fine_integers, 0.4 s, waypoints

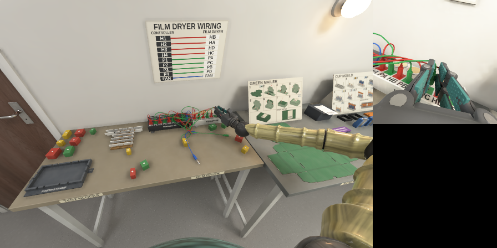R 844 -463 101, 99 16 -3, 16 -99 0, 13. Base. Head -17 38. Camera 133 -26 613, 75 -23 -61, -29 -96 0
84429,-46324,10088,-21652,-1755,-21035,1265,0,0,0,-2945,6618

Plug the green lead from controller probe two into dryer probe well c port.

84541,-46249,8671,-21645,-1737,-21039,0,-2,0,0,-2939,6617
